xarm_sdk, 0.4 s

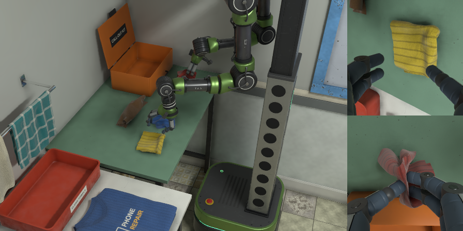R 370 -116 141, 31 -5 -95, -4 100 -6, 0, tips 0 -7 142, 12 9 144, -12 10 144. L 374 360 117, 46 0 -89, -89 -1 -46, 59, tips 0 38 145, 12 -37 147, -12 -38 147. Base. Camera -241 1843 1401, 27 -75 -60, -94 -35 1
right.set_servo_cartesian([370.3, -115.9, 141.4, -176.2, 17.8, -176.7])
right.set_gripper_position(0)
right.move_thumb(0.0, -7.5, 141.6)
right.move_index(11.5, 9.3, 144.4)
right.move_middle(-11.5, 9.8, 144.4)
left.set_servo_cartesian([374.5, 359.7, 117.1, -152.8, -0.2, -89.7])
left.set_gripper_position(396)
left.move_thumb(0.0, 38.5, 145.4)
left.move_index(11.5, -37.4, 146.7)
left.move_middle(-11.5, -37.5, 146.7)
base.move(0.0, 0.0, 0.0)

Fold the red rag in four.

right.set_servo_cartesian([370.4, -114.8, 142.7, -176.2, 17.8, -176.8])
right.move_thumb(0.0, 3.7, 136.0)
right.move_index(11.5, -1.0, 140.2)
right.move_middle(-11.5, -2.0, 139.4)
left.set_servo_cartesian([374.2, 359.6, 117.3, -152.9, -0.2, -89.7])
left.set_gripper_position(398)
left.move_thumb(0.0, 38.8, 145.4)
left.move_index(11.5, -37.6, 146.8)
left.move_middle(-11.5, -38.1, 146.7)
base.move(0.0, -0.1, 0.0)
